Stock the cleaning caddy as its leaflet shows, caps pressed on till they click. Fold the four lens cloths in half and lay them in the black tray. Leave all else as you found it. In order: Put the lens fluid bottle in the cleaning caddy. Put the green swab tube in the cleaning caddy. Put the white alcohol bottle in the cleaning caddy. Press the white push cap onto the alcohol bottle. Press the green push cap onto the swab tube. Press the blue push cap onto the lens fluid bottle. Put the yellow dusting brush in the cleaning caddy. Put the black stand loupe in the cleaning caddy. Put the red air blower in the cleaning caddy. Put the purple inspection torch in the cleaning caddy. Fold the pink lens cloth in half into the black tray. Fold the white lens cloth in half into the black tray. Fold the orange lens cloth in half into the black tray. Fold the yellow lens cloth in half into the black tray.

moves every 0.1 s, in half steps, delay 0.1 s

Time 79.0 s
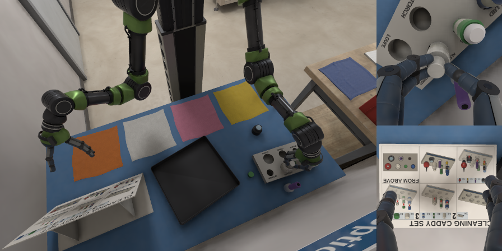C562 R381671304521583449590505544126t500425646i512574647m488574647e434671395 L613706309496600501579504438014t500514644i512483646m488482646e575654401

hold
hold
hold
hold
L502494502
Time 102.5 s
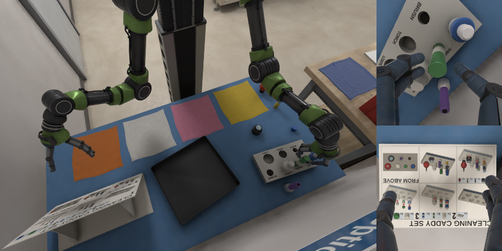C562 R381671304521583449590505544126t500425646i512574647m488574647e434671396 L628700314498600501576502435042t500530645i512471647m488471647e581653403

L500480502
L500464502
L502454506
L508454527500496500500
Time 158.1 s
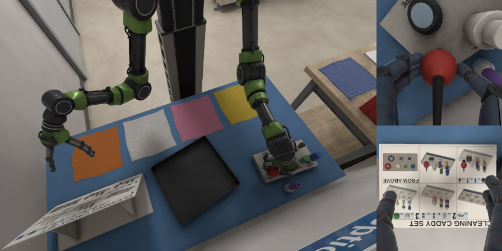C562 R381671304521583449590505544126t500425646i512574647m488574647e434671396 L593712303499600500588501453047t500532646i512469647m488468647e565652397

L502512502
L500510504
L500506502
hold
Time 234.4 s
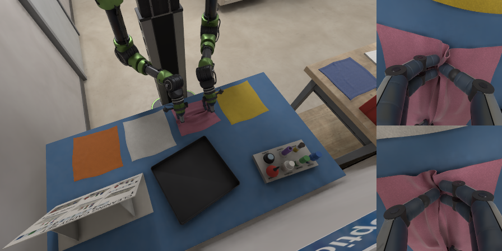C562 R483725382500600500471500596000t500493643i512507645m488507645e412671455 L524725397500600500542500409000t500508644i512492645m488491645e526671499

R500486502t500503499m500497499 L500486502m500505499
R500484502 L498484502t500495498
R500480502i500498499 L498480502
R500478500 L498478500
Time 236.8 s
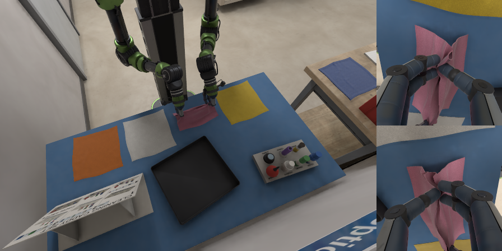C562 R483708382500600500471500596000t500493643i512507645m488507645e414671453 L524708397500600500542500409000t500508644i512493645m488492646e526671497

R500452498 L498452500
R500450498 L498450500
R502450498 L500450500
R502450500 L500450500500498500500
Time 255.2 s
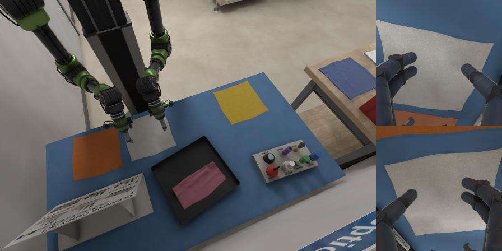C562 R416709353500600500470500596065t500458645i512541647m488540647e348671425 L456709369500600500543500410066t500542645i512459646m488459647e457671468

hold
hold
hold
hold
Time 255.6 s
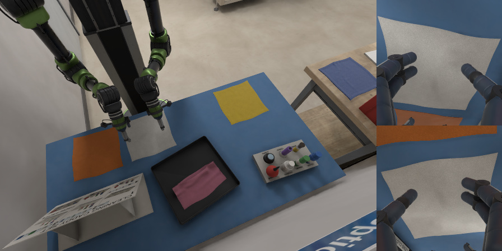C562 R417710352499600501471499596065t500458645i512541647m488540647e348671424 L457710367499600500543501410066t500542645i512459646m488459647e457671468

hold
hold
hold
hold
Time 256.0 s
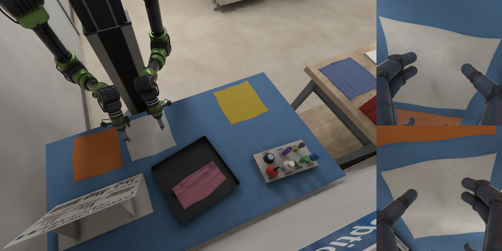C562 R416709353500600500471500596065t500458645i512541647m488540647e348671425 L456709368499600500543500410066t500542645i512459646m488459647e457671468

hold
hold
hold
hold
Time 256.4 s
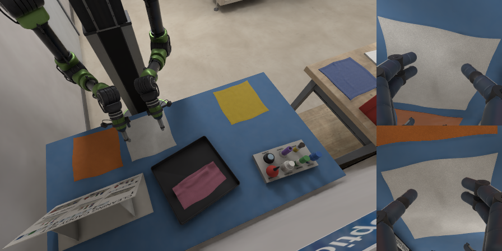C562 R416709352499600500471499596065t500458645i512541647m488540647e348671425 L456709368499600500543500410066t500542645i512459646m488459647e457671468

R500506502 L500506502
R500516500 L500514500
R500528500 L502528500
R500538502 L502538500
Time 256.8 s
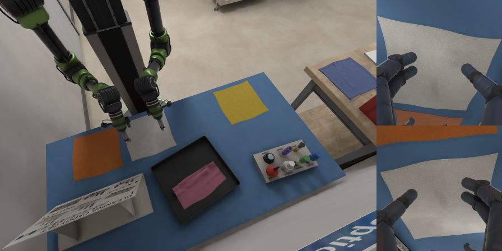C562 R416711352499600500471500596065t500458645i512541647m488540647e347671425 L456711368499600500543500410066t500542645i512459646m488459647e457671468

R502546504 L502546502
R502548504 L500548502500502498500
R502546502 L500546502
R500540502 L500540500
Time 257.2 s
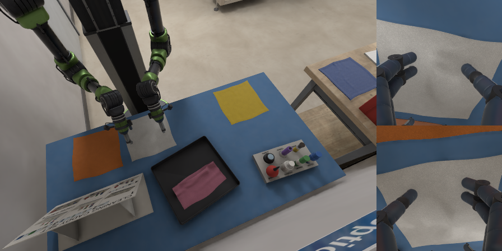C562 R416719353499600500471499596065t500458645i512541647m488540647e347671425 L457719368500600500542500409066t500542645i512459646m488459647e457671469

R500534502 L500532500
R500526502498500498500 L500524502
R500518502 L500518502
R500512502 L500512502
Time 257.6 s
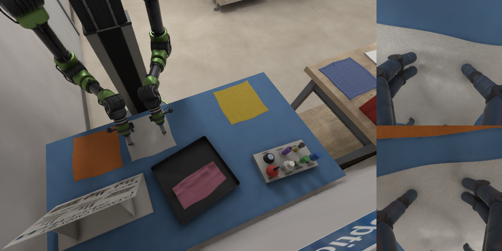C562 R417724353500600500471499596065t500458645i512541647m488540647e346671426 L457724368500600500542500409066t500542645i512459646m488459647e457671469

R500508502 L500508502
L500506502
R500502500
hold
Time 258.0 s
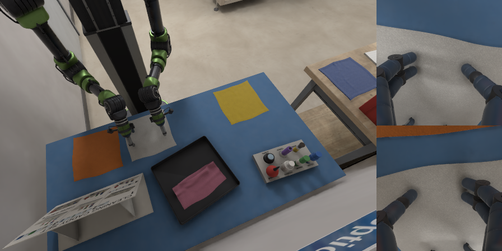C562 R417726353500600500471500596065t500458645i512541647m488540647e346671426 L457726368500600500542500409066t500542645i512459646m488459647e457671469

Rt500502500i500498500m500498500 Lt500498500i500502500m500502500
Rt500506500i500495500m500495500 Lt500494500i500504500m500504500
Rt500502500i500499500m500499500 Lt500490499i500507499m500507499
Rt500505500i500495500m500495500 Lt500490499i500508500m500508500
Rt500507499i500492499m500493499 Li500507500m500508500
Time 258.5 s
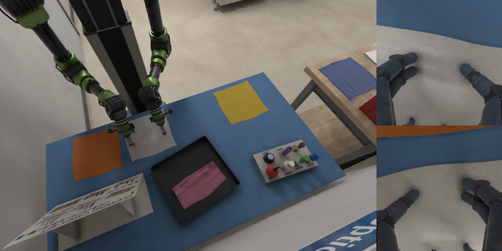C562 R417726353500600500471500596062t500461645i512540647m488540647e346671426 L457726368500600500542500409059t500538645i512462646m488461646e457671469

Rt500505500i500494500m500494500 Lm500507500
Rt500507499i500492500m500492500 L500500500498500500500m500506500
Lt500502501i500501500m500503500
Rt500503500 Lt500505501i500498500m500501500
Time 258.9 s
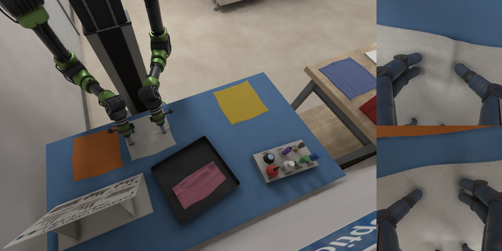C562 R417726353500600500471500596050t500468645i512536646m488534646e346671426 L457726368500600500542500409048t500531644i512467646m488465647e457671470

Rt500493501i500501500m500503500 Lt500506501i500497500m500499500
Ri500501500m500505500 Li500496500
L500502500
Rt500497500m500504500
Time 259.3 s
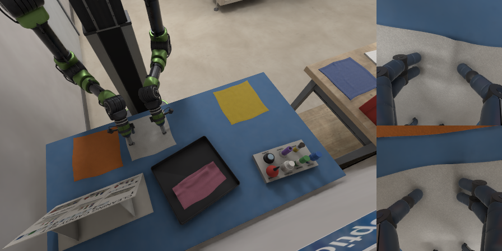C562 R417726353500600500471500596053t500465645i512536646m488534646e346671426 L457726368500600500542500409055t500536645i512465646m488463647e457671470

Rt500498500m500504500 Li500498501
Rt500502500i500499500m500499500 Lt500498500i500501500m500501500
Rt500506499i500496500m500496500 Lt500495499i500504500m500504500
Rt500509499i500494500m500493500 Lt500491498i500506499m500507499
Rt500509498i500493499m500492499 Lt500491498i500508499m500508499
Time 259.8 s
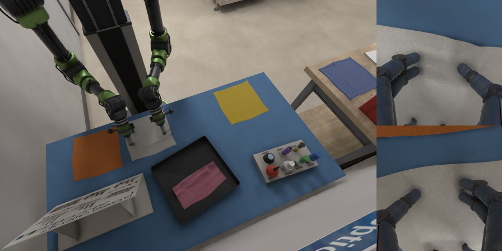C562 R417726352500600500471500596054t500465645i512537646m488536646e346671426 L457726368500600500542500409054t500535645i512464646m488463646e457671470

Rt500507499i500492499m500492499 Lt500493499i500508499m500508499
Rt500496501i500496500m500499500 Lt500504502i500500501m500502501
Rt500496502i500496501m500499501 Lt500503502i500501501m500503501
Ri500496501m500500501 L500500500t500500501m500501501
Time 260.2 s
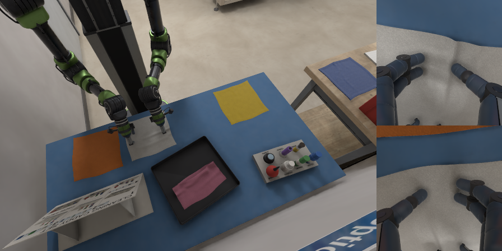C562 R417726353500600500471500596043t500471645i512533646m488529646e346671426 L457726368500600500542500409042t500529645i512470646m488468646e457671470

Rt500503500i500499500 Lt500494499i500503500m500504500
Rt500507498i500496499m500497499 Lt500491498i500506499m500506499
Rt500510498i500493499m500494499 Lm500507499
Rt500508498 Lt500494499i500507499m500508499
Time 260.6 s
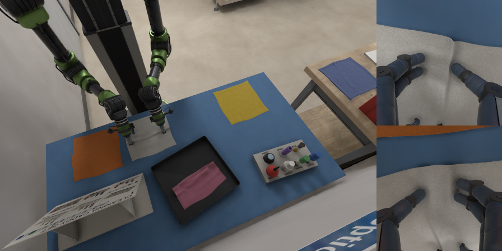C562 R417726353500600500471500596039t500474644i512532646m488528646e346671426 L457726368500600500542500409034t500523644i512473646m488470646e457671470

Rt500506499i500492499m500494499 Li500504500
Rt500505499i500493499m500495499 Lt500496499i500504499m500507499
Ri500493499m500495499 Lt500497500i500503500
Rt500504500i500495500m500496500 Lt500496499i500504499m500506499
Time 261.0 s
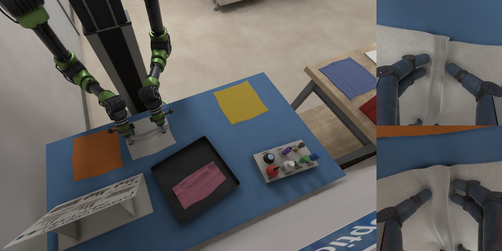C562 R417726352500600500471500596025t500481643i512525645m488522645e346671426 L457726368500600500542500409024t500518643i512479645m488476646e457671470

Ri500496500m500496500 Lm500505500
Rt500504500i500497500m500496500 Lt500497500i500504500
Rt500504500i500496500m500496500 Lt500497500m500504500
Rm500496500 Lt500497500i500503500
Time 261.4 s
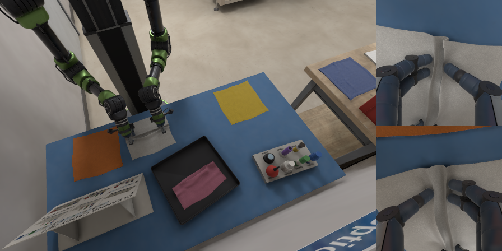C562 R417726352500600500471500596018t500484643i512521645m488518645e346671426 L457726368500600500542500409017t500515643i512482645m488480646e457671470

Rt500504499i500496499 L500500500t500497499i500503499m500504499
Rt500504499m500497499 Lt500497500i500504500
Rt500504499i500497499m500497499 Li500503500m500503500
Rm500497500 Lt500498500m500502500
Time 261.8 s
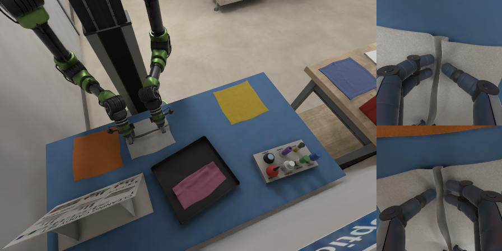C562 R417726352500600500471500596010t500488643i512517645m488514645e346671426 L457726367500600500542500409009t500511642i512486645m488484645e457671470

Rt500503500i500498500 L500498502t500498500i500502500m500503500
R500498500i500498500 Lt500497500i500503500
Rt500502500i500498500m500498500 Lm500502500
Rt500502500i500497500m500497500 Lt500498500i500503500m500502500
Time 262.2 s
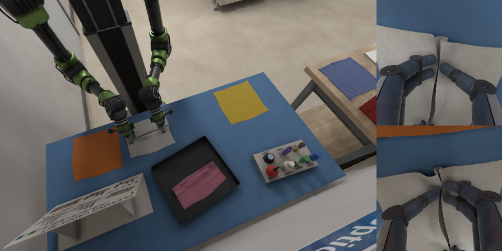C562 R417726352500600500471500596005t500491643i512515644m488512645e346671426 L457726367500600500542500409003t500508643i512488645m488487645e457671470

Lt500498500m500503500
Rt500502500 L500498502t500498500i500503500
R498498502t500503499i500498500m500497499 Lt500497499m500503499
Ri500498500 Li500503499
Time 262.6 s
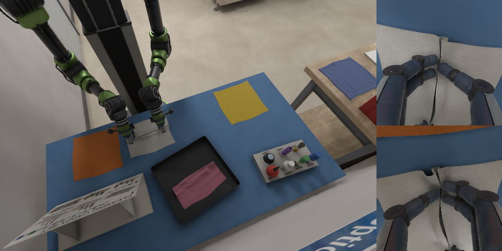C562 R417726352500600500471500596001t500493643i512512644m488510645e346671426 L457726367500600500542500409000t500507643i512491645m488489645e457671470

Ri500498500 Lt500497499i500503499m500503499
Ri500498500
hold
Rt500502500
Rm500497499
Ri500498499 Li500503499
Rt500503499m500496499
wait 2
R500498502i500498500 L498496500
R500496502500502500500 L498494500
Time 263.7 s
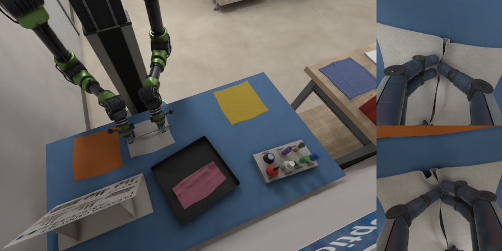C562 R417726352500600500471500596000t500494643i512510645m488509645e346671426 L457726367500600500542500409000t500506643i512491645m488490645e457671470

R500494502 L498492500
R500492502t500503499i500498499m500496499 L500492502t500497499
R500490502t500503499i500498499 L500490502
R500488502 L500488502
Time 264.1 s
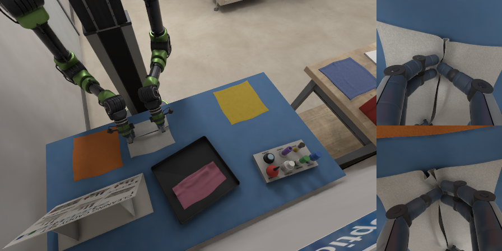C562 R417725352500600500472500596000t500495643i512509645m488508645e346671426 L457725367500600500542500409000t500506643i512491645m488490645e457671469

R498486502t500503499 L500486502
R500484502 L500484502
R500480502 L500480502
R500478502i500498500m500496499 L500478502
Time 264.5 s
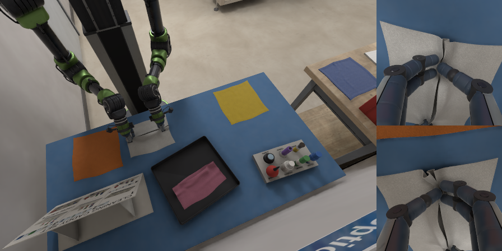C562 R417723352500600500472500596000t500495643i512509645m488508645e346671426 L457722367500600500542500409000t500506643i512491645m488490645e457671469

R498474502t500503499 L500474502
R498472502 L500472502
R500470500t500504499i500497499 L500470502
R500468502 L500468502
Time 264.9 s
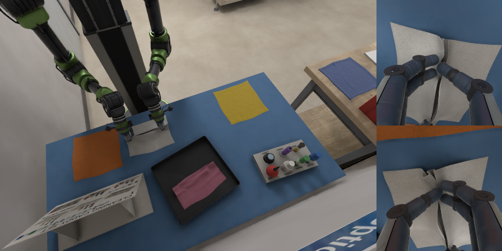C562 R417718352500600500472500596000t500495643i512509645m488508646e347671425 L457718367500600500542500409000t500506643i512491645m488490645e457671469

R500468500m500495498 L500468502
R498470502t500504498i500497499 L500470500
R498474502 L500472500
R498476502 L498476502
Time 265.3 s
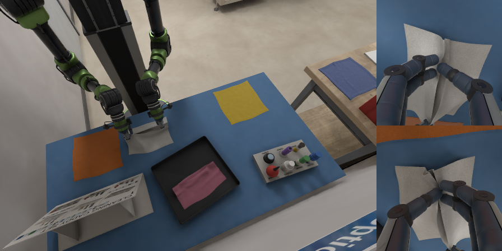C562 R417713352500600500472500596000t500496643i512509645m488508646e347671425 L457713367500600500542500409000t500506643i512491645m488490645e457671468

L498484502
hold
L500498502
R500498502
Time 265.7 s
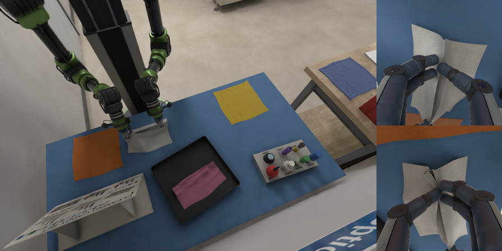C562 R417711352500600500472500596000t500496643i512509645m488508646e347671425 L457711367500600500542500409000t500506643i512491645m488490645e457671468

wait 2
R500504502 L500504502
R500512500 L500512502
R500520500 L500520500
R500524500 L500524500
R500526500 L500526500
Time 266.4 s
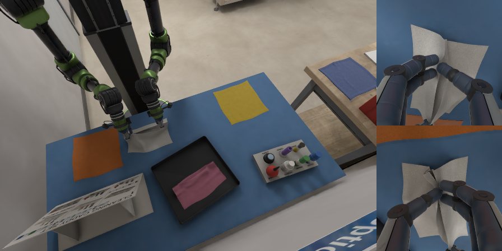C562 R417713352500600500472500596000t500496643i512509645m488508646e347671425 L457713367500600500542500409000t500506643i512491645m488490645e457671468

R500528500 L502528500
R500528500 L502528500
R498528500500498502500 L502528500
R498528500 L500528500
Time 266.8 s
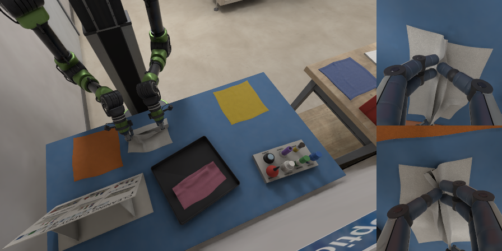C562 R417718352500600500472500596000t500496643i512509645m488508646e347671425 L457718367500600500542500409000t500506643i512491645m488490645e457671469

R500526500 L500526500
R500524500 L500524500
R500518500 L500518502
R500512500t500501500i500499500m500498499 L500512502t500499500i500502500m500501500
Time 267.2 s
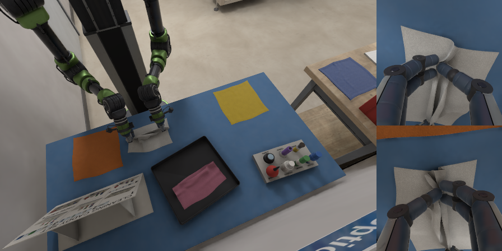C562 R417723352499600500471500596000t500496643i512509645m488508646e347671425 L457723367500600500542500409000t500506643i512491645m488490645e457671469

Rt500495501i500502500m500502500 Lt500505502i500498501m500499501
Rt500491502i500504501m500505501 Lt500508502i500496501m500497501
Rt500490502m500506501 Lt500508502m500497501
Rt500494501 Lm500498501
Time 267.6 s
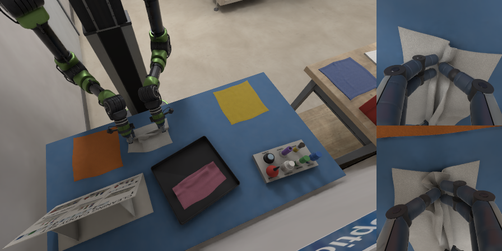C562 R417724351499600500471500596001t500492644i512510645m488509646e347671425 L457724367500600500542500409003t500509644i512490646m488489646e457671469

Rt500495501i500504501m500505501 Lt500505501i500496501m500497501
R498498502t500497500 L500498502t500503500i500497500
R498496504t500496500i500505500m500504500 L500496504t500504500i500495500m500496500
Rt500497500i500504500m500503500 Lt500503500m500496500
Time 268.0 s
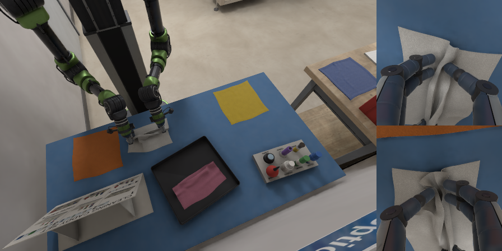C562 R417724351499600500471500596014t500484646i512515647m488515647e347671425 L457724367500600500542500409014t500516645i512485647m488485647e457671469

R498496504t500496500i500504500m500503500 L498496504t500504500i500496500m500496500
R498496504t500496500i500504500m500504500 L498496504t500504500i500496500m500496500
R498494506t500496500i500504500m500504500 L498494504t500504500i500496500m500496500
Rt500496500i500504500m500505500 Lt500504500i500496500m500495500
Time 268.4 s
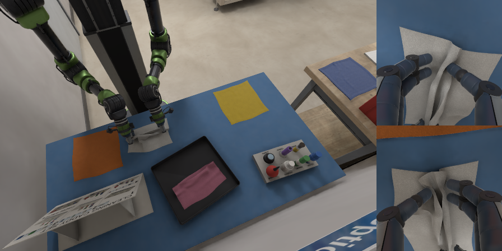C562 R417723352499600500471500596023t500479646i512520647m488519647e347671425 L457723367500600500542500409023t500521645i512480646m488481647e457671469

Rt500496500i500504500 L498496504t500504500i500496500m500496500
R500496504t500495500i500505500m500505500 L498496506502500500500t500504500i500495500m500495500
R500496504 Lt500503500
R498496504t500498500 L500496504i500498500
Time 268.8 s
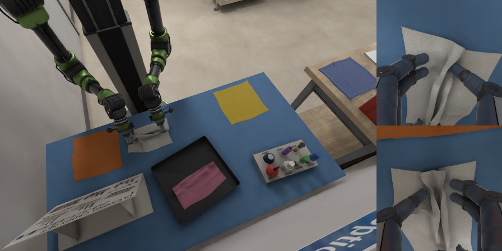C562 R417723352499600500471500596032t500475646i512524647m488524647e347671425 L457723368500600500542500409032t500525646i512476647m488476647e457671470

hold
hold
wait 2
R500498502498500498500t500492500i500508500m500508500 L500498502498500500500t500508500i500492500m500492500
Rt500483500i500516500m500517500 L500498500496500498500t500517500i500483500m500483500
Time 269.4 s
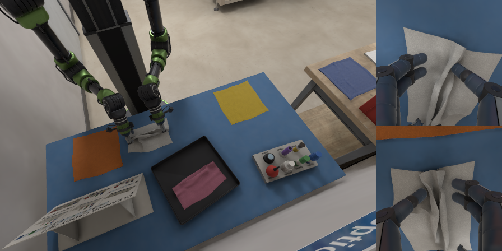C562 R416722352499600500471500596037t500473646i512526647m488526647e346671426 L457722368500600501542501409036t500527646i512474647m488474647e457671470

R500496502494500498500t500484500i500516500m500516500 L498498502494500498500t500517500i500483500m500484500
R500496500492500497500 L498496500492500497500m500489500
R502496500490500495500 L498496502488500497500
R502494498488500495500 L500494500486498495500
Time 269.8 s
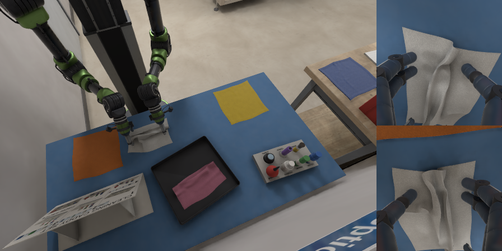C562 R417722352501600497471503596069t500456646i512542647m488542647e345671427 L457722368501600497542497409070t500544646i512457647m488458647e457671472

R500494498484500493500t500499500m500501500 L500494500484498493500
R500494498482498493500i500501500 L500494500482498493500
R500494498480498493500 L500494500480498493500
R500494500480498493500 L500494500480500493500
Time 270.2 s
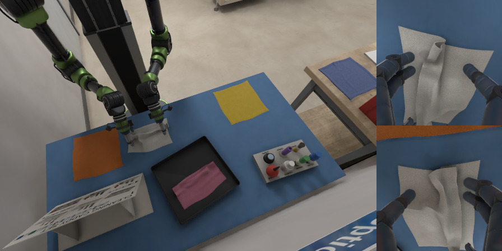C562 R417721351505599488471513595071t500455646i512543647m488543647e341671429 L457721367505599488543487410071t500545646i512456647m488457647e459670476

R500494500482500493500 L500494500482500493500
R500496500484500493500t500498500i500502500m500502500 L500496500484500495500t500502500i500498500m500498500
R500498500486500493500 L500498500486500495500
R500500500488498495500 L500500502488500495500t500501500
